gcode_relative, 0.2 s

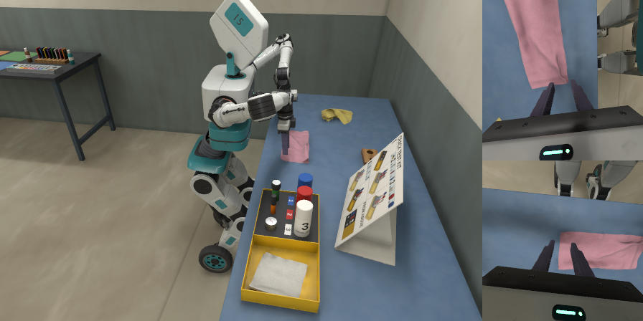R 327 -153 67, 8 3 -100, 9 99 4, 42. L 318 114 69, 14 -4 -99, -99 2 -14, 42. Base. Camera 331 -1447 888, -14 81 -57, 99 16 -1

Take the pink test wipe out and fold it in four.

T1 G91 G1 X-0.1 Y0.0 Z0.9 A-0.3 B0.4 C4.6 S44.6
T2 G91 G1 X3.4 Y-0.1 Z1.1 A0.2 B0.6 C2.4 S42.5
